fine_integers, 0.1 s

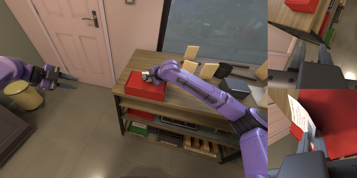R 655 -87 887, 60 33 -73, -64 -35 -68, 13. L 517 280 976, 37 -65 -66, -87 2 -50, 30. Base. Head 0 46. Camera 131 0 1338, 69 0 -72, 0 -100 0
65516,-8737,88663,-21080,12478,-4893,1300,51743,27975,97559,17185,-21475,12208,2964,0,0,0,9,8024

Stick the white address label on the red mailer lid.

68034,-9431,88018,-21094,12467,-4892,1300,51752,27946,97571,17183,-21478,12206,2964,-12,0,3,25,8024
